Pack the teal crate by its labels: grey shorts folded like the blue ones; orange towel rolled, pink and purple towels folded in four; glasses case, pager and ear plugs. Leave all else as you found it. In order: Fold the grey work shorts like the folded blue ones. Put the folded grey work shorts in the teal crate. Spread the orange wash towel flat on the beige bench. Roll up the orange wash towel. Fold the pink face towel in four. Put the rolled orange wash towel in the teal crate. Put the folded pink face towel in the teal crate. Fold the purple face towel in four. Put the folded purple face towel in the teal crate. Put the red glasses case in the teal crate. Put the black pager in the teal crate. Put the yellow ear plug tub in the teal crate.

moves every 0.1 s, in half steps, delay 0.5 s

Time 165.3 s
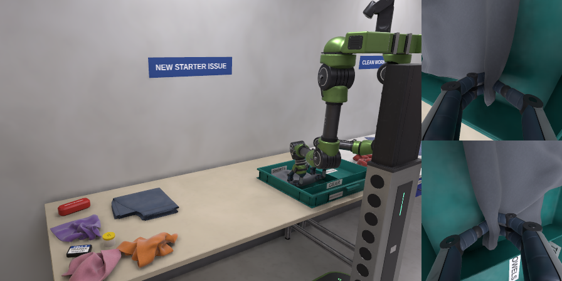C516 R666688706482594530451465580003t500492641i512512645m488511645e731616647 L622688679481594530549535420003t500508641i512487645m488487645e634616592

R511510482494500496500 L511510482494500496500
R513510482492500496500 L511510482492500496500
R513510482492500496500 L511510482492500496500
R513510482492500496500 L511510482492500496500
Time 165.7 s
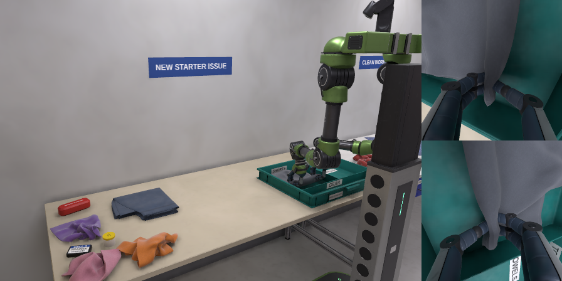C516 R666688706482594529451466580003t500492641i512512645m488511645e731616647 L623688679482594529549534420003t500508641i512487645m488487645e634616592

R508508486
hold
hold
hold
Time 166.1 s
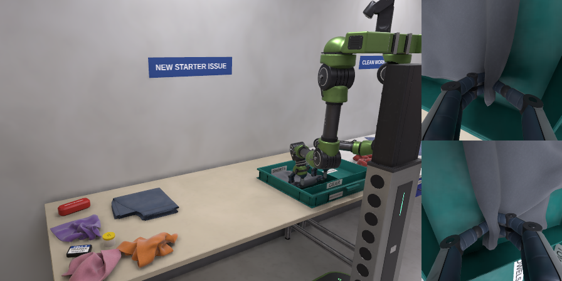C516 R667690704484595526450469581003t500491641i512512645m488511645e731616647 L624690677484595526550531419003t500508641i512487645m488487645e634616592

hold
hold
hold
Rt500521488i500480491m500481491 Lt500480489i500521490m500521490
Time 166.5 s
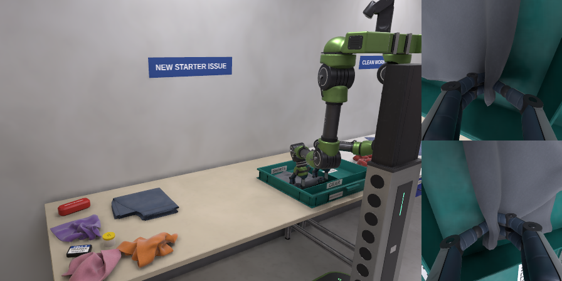C516 R669691702485596524450472582003t500491641i512512645m488511645e731615647 L625691675485596524550528418003t500508641i512487645m488487645e634616592

R502498498t500517492i500484493m500485493 Lt500485493i500517493m500517493
Rt500515493i500485494m500487494 Lt500487494i500515494m500515494
R502496498t500509496i500491496m500492496 L500498498t500493497i500509496m500510496
Rt500497501i500501500m500502500 Lt500504502i500500499m500500499
Rt500489504i500507502m500508502 Lt500512504i500493501m500493501
R500498498t500488504i500508502m500509502 Lt500513504i500492501m500492501
Rt500489503i500508501m500508502 Lt500511503i500492502m500493501
Rt500494501i500504500m500504500 Lt500505501i500497501
Rt500499500i500501500m500501500 Lt500501500i500499500m500499500
Rt500498500i500503500m500503500 L502498498t500503500i500497500m500496500
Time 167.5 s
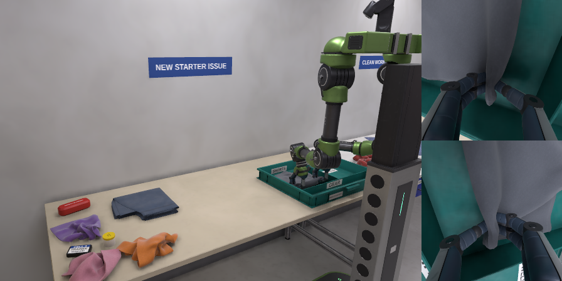C516 R669691702485596523450473582008t500488643i512514645m488513645e731615647 L625691675485596523550528418008t500511643i512486645m488486646e634616592

Rt500496499i500506500m500506500 Lt500505500i500494500m500494500
R502498498 L502496498
hold
Ri500501500
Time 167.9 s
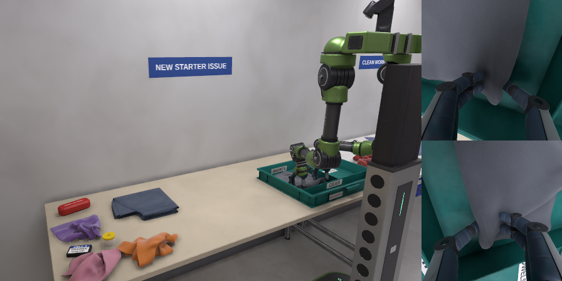C516 R669691702485596523450473582028t500476646i512521647m488521647e731615647 L625691675485596523550527418027t500523646i512479647m488479647e634616592

R500498498
Rt500495500i500504500m500504500 Lt500503500i500497500m500497500
Rt500493500i500506500m500506500 Lt500506500i500494500m500494500
R500496498
L500498498
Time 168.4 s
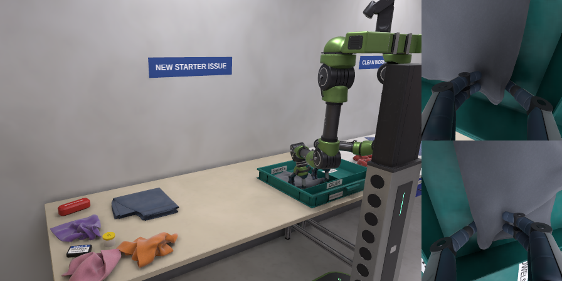C516 R669690702485596523450473582037t500473645i512527647m488527647e731615647 L625690675485596523550527418038t500528646i512473647m488473647e634616592

hold
hold
R502498498t500498501i500503500m500503500 L500496498t500502500i500497500m500497500
R502490496502500500500 L502488496502500500500
R504480494t500497500i500504500m500504500 L504478494t500503500i500497500m500497500
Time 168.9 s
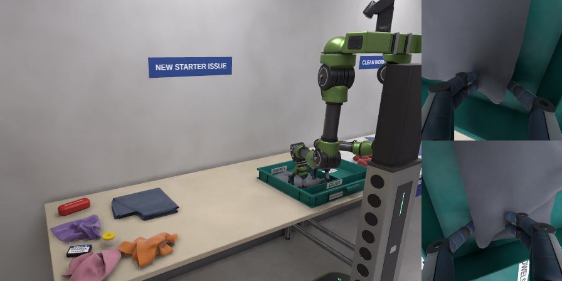C516 R669690702485596523450473582048t500467645i512531647m488531647e731615647 L625690675485596523550527418047t500533646i512469647m488469647e634616592

R504470492504500502500 L504472492504500502500t500503500i500497500m500497500
R506468490504500502500t500496500i500504500m500504500 L506468492t500503500i500497500m500497500
R506466490504500502500t500497500 L506466492504500502500t500504500i500496500m500497500
R504464492504500502500 L504464492504500502500
R500452500510500506500 L500454500510500506500
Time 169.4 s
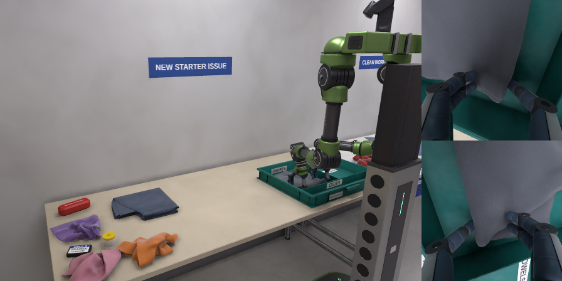C516 R669689702485596524450472582054t500464646i512535647m488535647e732615646 L625689675485596524550528418053t500535646i512466647m488465647e634616591

R496440508514500508500 L496440508516500511500m500499500
R494430512520500513500 L492430512520500513500
R492430514520500513500 L492428512520500513500
R494448510 L494446510
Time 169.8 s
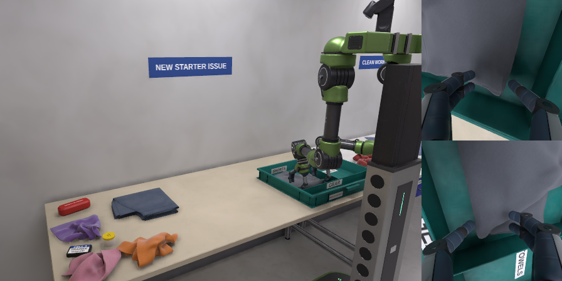C516 R669685701485595525450470581060t500461646i512538647m488538647e734615645 L626685674485596525550530419059t500538646i512463647m488463647e634616589

R496470506508500504500
hold
hold
hold
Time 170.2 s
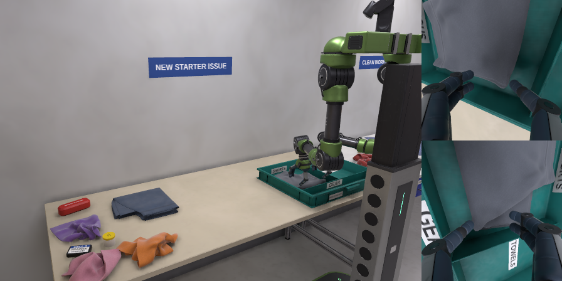C516 R669676702481593531452463579062t500460646i512539647m488539647e737615642 L625676675480593532549537421062t500540646i512461647m488462647e634615585

hold
R496490512498514506500 L492490508504486496500
R491482526496528512500 L481482519508472490500
R487474540493540516500 L471474527510462486500
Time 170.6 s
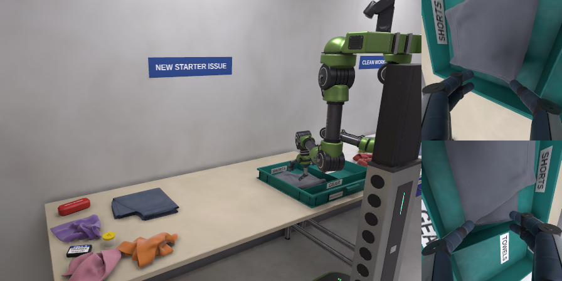C516 R668670703477590537453457577062t500460646i512539647m488539647e738615641 L624670676477590537547543423062t500540646i512461647m488461647e634615583

R487472544493544516500 L467472531511458484500t500499500i500501500
R487472546491544516500 L463470529509456484500
R489470544491544516500 L463468529509456484500
R493468544489544516500 L463468527509456484500
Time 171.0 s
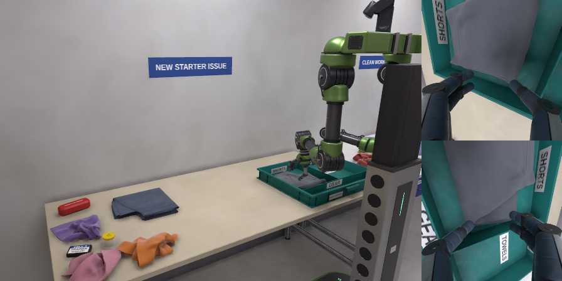C516 R667669704477590538456456579062t500460646i512539647m488539647e738615641 L623669677477590537550544425062t500540646i512461647m488461647e634615584

R495468544489544516500 L463468525509456484500
R497466544487542516500 L461466523509458484500
R497466544487542516500t500501500i500499500m500499500 L459466521509458482500
R499464544487542516500 L459466519509458482500
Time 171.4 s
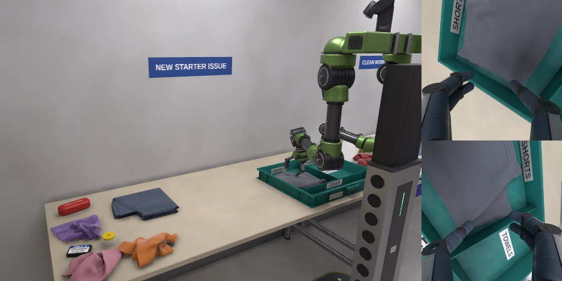C516 R665665710478589539477457587062t500460646i512539647m488539647e734615643 L619665682476590537567542439061t500540646i512461647m488461647e635615587

R501464542487542516500 L457464519509458482500
R503464542485540516500 L457464517509458482500
R503462542485540516500 L458462515509460480500
R505462542485538516500 L458460513507460480500
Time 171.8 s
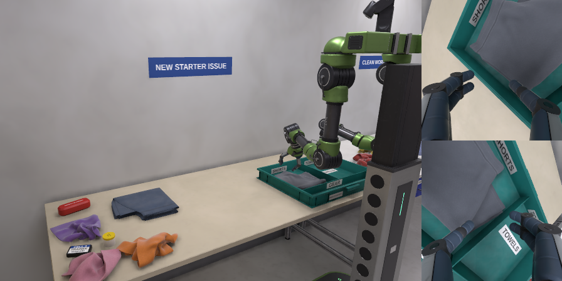C516 R664660719480590538506462592062t500460646i512539647m488539647e729616648 L612660686476591534585537462061t500540646i512461647m488461647e634616592

R507462538486536514500 L460462511507464480500
R505472526490526510500 L472472507504474486500
R504482514
hold
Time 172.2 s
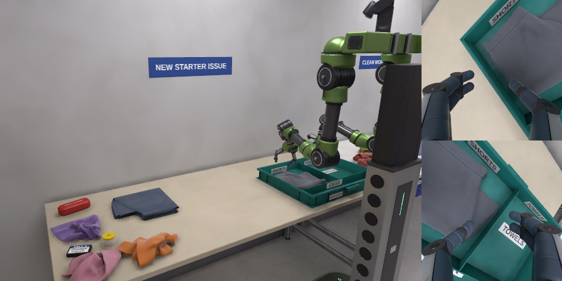C516 R664654726481592536530471591060t500461646i512538647m488538647e726616652 L605654690477592533595529485061t500540646i512461647m488461647e632615596

hold
hold
hold
L500500498 B500501500
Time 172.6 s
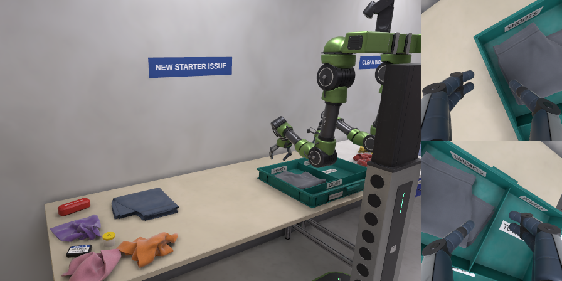C516 R665649731481593532547480586060t500461646i512538647m488538647e725615655 L599649692480593532598520503061t500540646i512461647m488461647e631615598

B500504500
R500500498 B500509500
B499514500
B499518500
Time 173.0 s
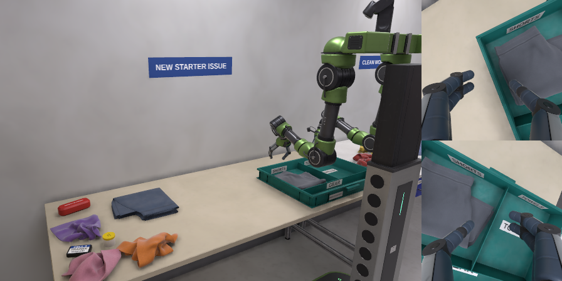C516 R665648732481593532550481585060t500461646i512538647m488538647e725615656 L599648692481593532598519505061t500540646i512461647m488461647e630615599

B499522500
B499527500
B498531500
B498535500
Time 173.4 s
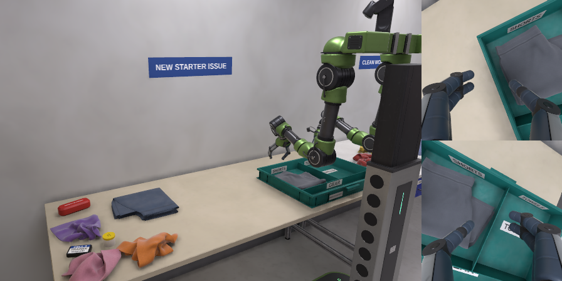C516 R664648732480593532550481585060t500461646i512538647m488538647e723615655 L598648691480593532598519505061t500540646i512461647m488461647e629615598

B498539500
B498543500
B498546500
B498549500
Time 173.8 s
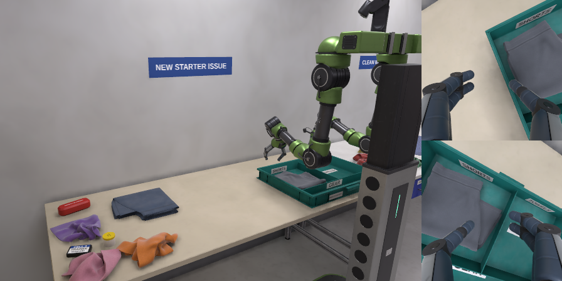C516 R655648726481593532550481585060t500461646i512538647m488538647e715615649 L589648685480593532598519505061t500540646i512461647m488461647e621615592

B498553500
B497556501
B497558501
B497561500
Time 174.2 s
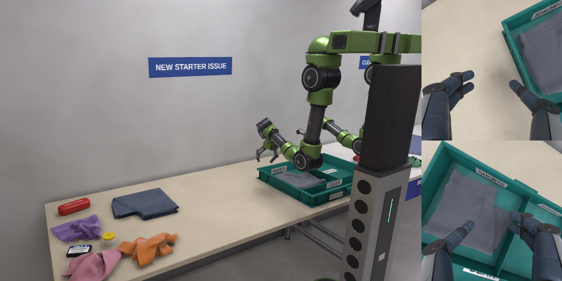C516 R639649715481593532550481585060t500461646i512538647m488538647e697615637 L573648674480593532598519505061t500540646i512461647m488461647e602615580

B497563500
B497565500
B497567500
B497569500
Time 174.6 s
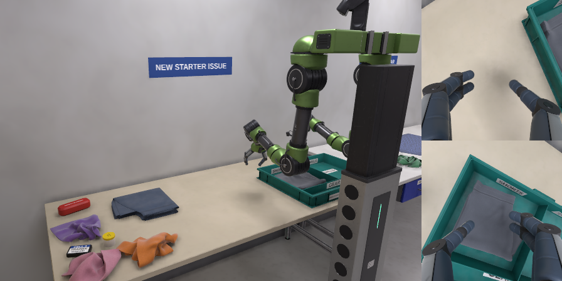C516 R622649704481593532550481585060t500461646i512538647m488538647e682615627 L556648663480593532598519505061t500540646i512461647m488461647e587615570

B497569500
B497570500
B496571500
B496571500
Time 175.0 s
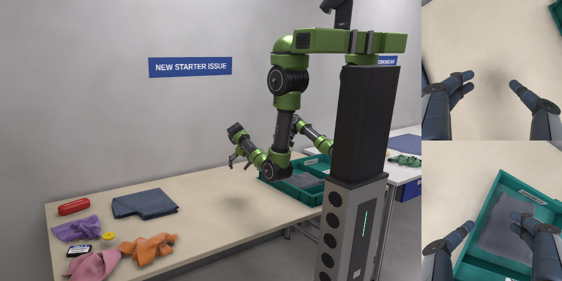C516 R599648688481593532549481585060t500461646i512538647m488538647e658615612 L533648647480593532598519505061t500540646i512461647m488461647e564615554

B497570500
B497570500
B497570501
B497569501
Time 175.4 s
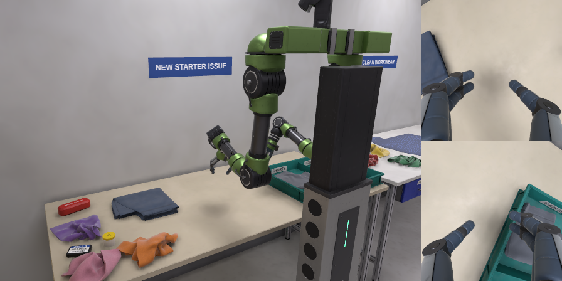C516 R570649669481593532549481585060t500461646i512538647m488538647e626615590 L503648628481593532598519505061t500540646i512461647m488461647e532615533

B497567500
B497566500
B497564500
B497562500
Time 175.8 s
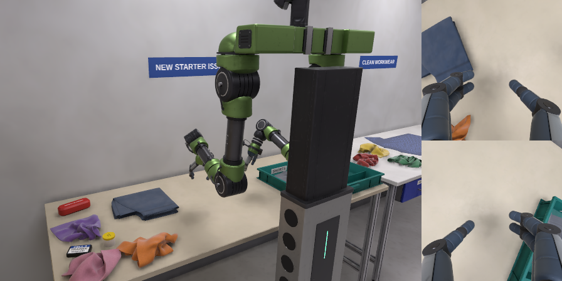C516 R547648653481593532549481585060t500461646i512538647m488538647e607615577 L481648612481593532598519505061t500540646i512461647m488461647e513615520

B497560500
B497557500
B497554500
B497551500
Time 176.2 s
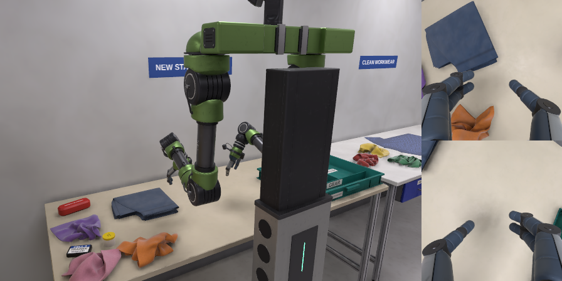C516 R518648634481593532549481585060t500461646i512538647m488538647e576615556 L452648594481593532598519506061t500540646i512461647m488461647e482615499

B498548500
B498544500
B498540500
B498537500
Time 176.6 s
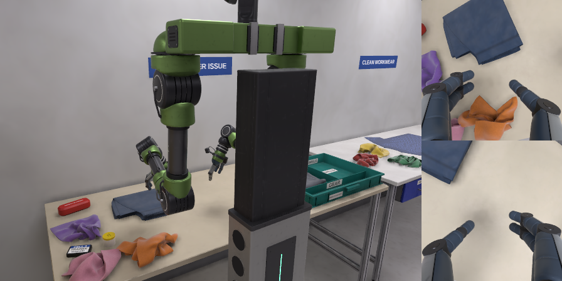C516 R497648620481593532549481585060t500461646i512538647m488538647e555615542 L431648579481593532598519506061t500540646i512461647m488461647e461615484

B499533500
B499529500
B499524500
B499520500
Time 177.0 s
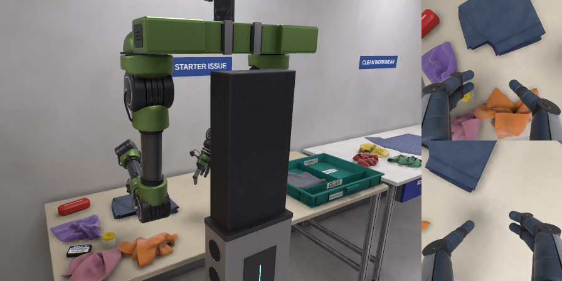C516 R481648609481593532549481585060t500461646i512538647m488538647e542615533 L415648568481593532598519506061t500540646i512461647m488461647e448615476

B499515500
B499511500
B500506500
hold
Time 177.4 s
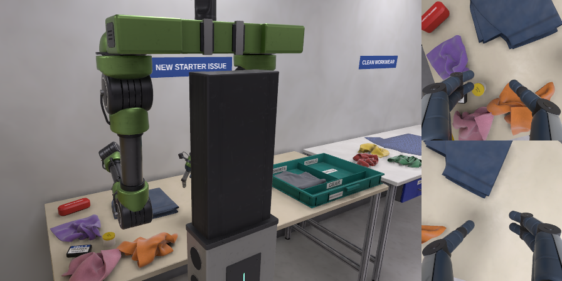C516 R469648601481593532549481585060t500461646i512538647m488538647e529615525 L403648560481593532598519506061t500540646i512461647m488461647e435615468

hold
R501516476494504498500t500501500 L508512494496504500500t500499500i500501500m500501500
R498532448488508496500 L510526488494508500500t500497499i500503499m500503499
R492544426484512493500t500504500i500496500m500497500 L511536480492512498500t500499500i500501500m500501500
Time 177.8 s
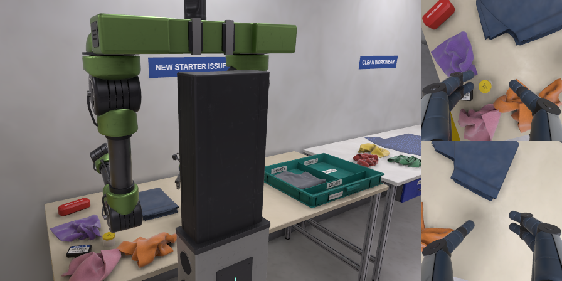C516 R463648597481593532549481585060t500461646i512538647m488538647e523615521 L397648556481593532598519506061t500540646i512461647m488461647e429615463

R493548418482514493500t500501500i500498500m500498500 L511540478490512498500t500495499i500504500m500504500
R491550418482514493500t500505499i500496499m500496499 L513540478490512498500t500499500i500501500m500501500
R493550420482514493500t500501500i500499500m500499500 L513542480490512498500
R495552420480512493500t500499500 L515542482490514498500
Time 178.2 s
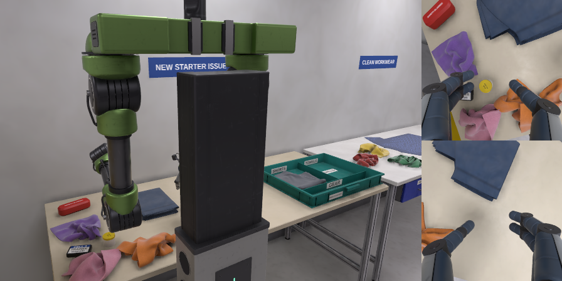C516 R463649596481593532550481585060t500461646i512538647m488538647e523615520 L397649556481593531598519505061t500539646i512462647m488462647e429615463

R495552420480512493500t500499500 L515542482490514500500i500501500m500501500
R495552418480514493500 L515542482490512500500
R493548422482512493500m500499500 L513538480490512500500
R496534442488510496500 L509528484
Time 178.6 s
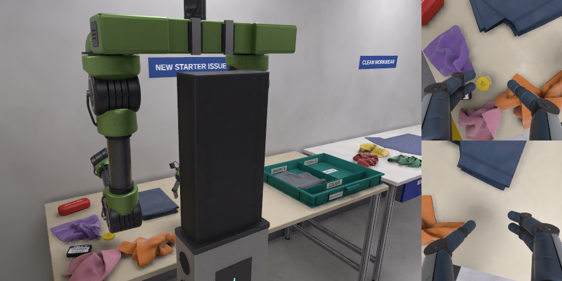C516 R461658582487597523556488582053t500465645i512535646m488535646e527616513 L399656553484595527598518497054t500536645i512465647m488465646e429615462

hold
hold
R500502496498500500500
hold
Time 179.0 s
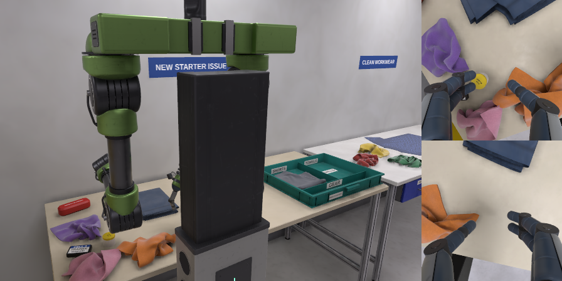C516 R460666570493599513561494579054t500464645i512535647m488536647e531615509 L401663550486596523598517489054t500536646i512465647m488465646e430615462

hold
R502498498
R500510494498500500500t500499500i500501500m500501500
R494530486496502498500
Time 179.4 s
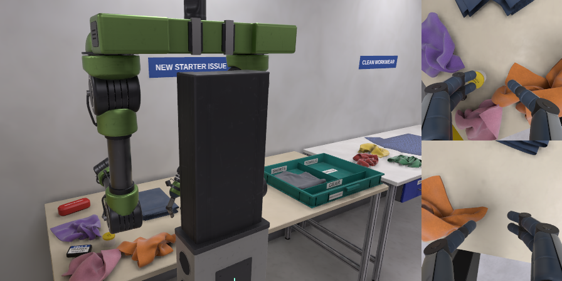C516 R460670564495599510564496577054t500464645i512535647m488535647e532615508 L402666549487597521598516486054t500536646i512465647m488465646e430615462

R491550478492504496500
R489560474490504494500t500499500m500501500
R489564472490504494500t500498500i500501500m500501500
R487564472490504494500
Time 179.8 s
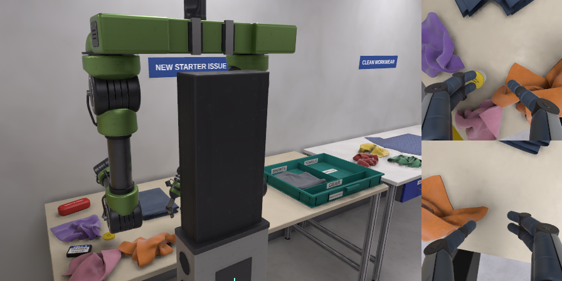C516 R460670564495599509564497577054t500464645i512535647m488535647e532615509 L402666549487597521598516486054t500536646i512465647m488465646e430615462

R489568474492504496500i500501500m500501500
R493572480494502498500
R496570488
R498558494
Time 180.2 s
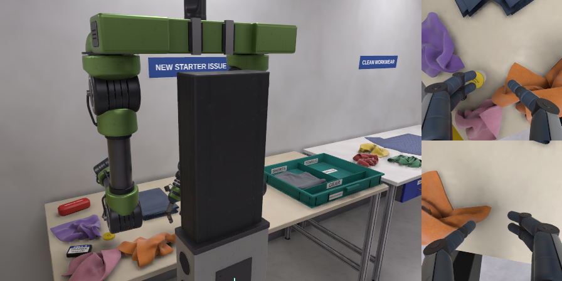C516 R458678561497600505565498576056t500463645i512536647m488536647e531615510 L402666549487597521598516486054t500536646i512465647m488465646e430615462

R498540496t500503500i500498500m500498500
R498522494t500511499i500492499m500492499
R498516494t500505501i500495500m500495500
R498514494t500505501i500497500m500497500
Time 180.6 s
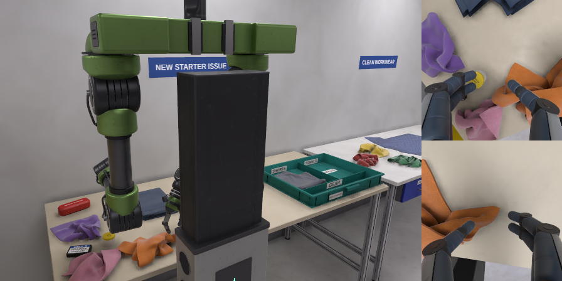C516 R456689557500600500566500575058t500462645i512536647m488536647e529616512 L402666549487597521598516486054t500536646i512465647m488465646e430615462

R500514494t500515497i500490498m500490498
R498514494t500527492i500479495m500479495
R498514494t500534487i500473492m500474492
R500510492t500527489i500478492m500478492
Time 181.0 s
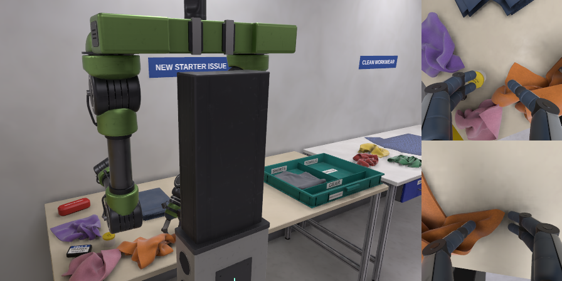C516 R455694556499600499566502575050t500465644i512532646m488532646e528615513 L402666548487597521598516486054t500536646i512465647m488465646e430615462

R498506492t500515496i500484495m500485496
R498500490t500505501i500491498m500491499
R496500490t500500503i500495500m500495500
R496502490t500498503i500496500m500496500
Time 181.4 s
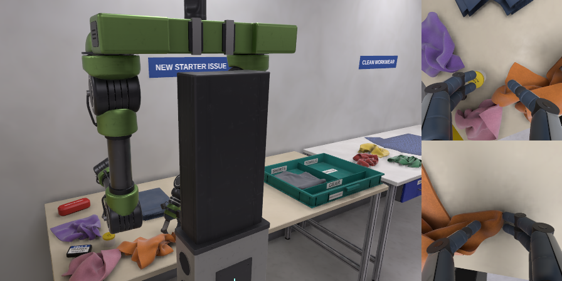C516 R454694555498600499566502575027t500478641i512522645m488522644e528616513 L402666548487597521598516486054t500536646i512465647m488465646e430615462

R496504490t500500502i500495499m500495499
R496504490t500499502i500495499m500495499
R496504490t500507498i500489496m500489496
R496504490t500510496i500486495m500486494
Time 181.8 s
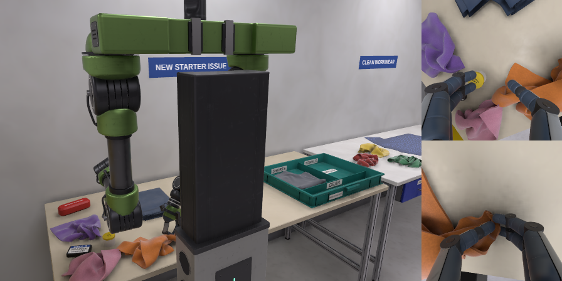C516 R454695554500600500566500575000t500497637i512510642m488510643e528616513 L402666549487597521598516486054t500536646i512465647m488465646e430615462

Rt500515492i500482492m500481491
R498506492t500517490i500480490m500480490
R500506494m500479490
hold
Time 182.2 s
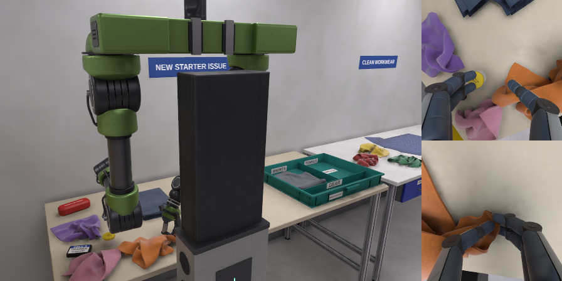C516 R453695553500600500566500575000t500496638i512510644m488510644e528616513 L402666549487597521598516486054t500536646i512465647m488465646e430615462

hold
R508492500500504500500t500517490 L510508500496506498500
R514478504500508500500 L518518501492512498500
R520468509500510500500 L524526503490516498500
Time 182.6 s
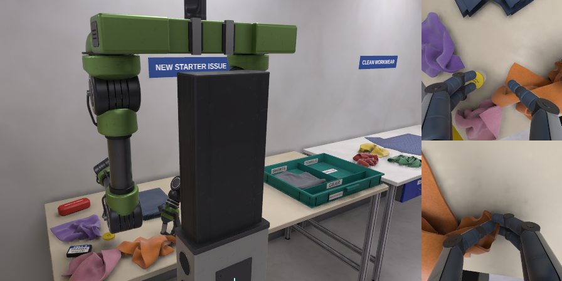C516 R452695553500600500566500575000t500498638i512508644m488510644e528616513 L402666549487597521598516486054t500536646i512465647m488465646e430615462

R522460513500512500500i500482491m500479490 L526530503490518500500
R532462515500516500500m500479489 L532538501488522498500
R541468517500520500500t500518489 L540546501486524496500
R549474520500524500500i500483491m500479489 L544554501484528493500
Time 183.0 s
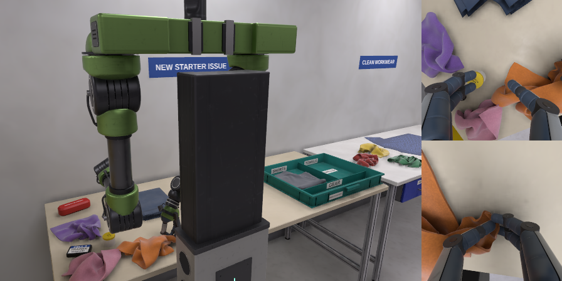C516 R452694553500600500567500574000t500498639i512507643m488509644e528616513 L403667549488597520597515484054t500536646i512465647m488465646e430615462

R551476522500524500500m500478489 L548556502482528493500
R551478522500524498500 L548558504482528493500
R549478522500524498500 L546554502484526493500
R536484515 L534538501488520496500
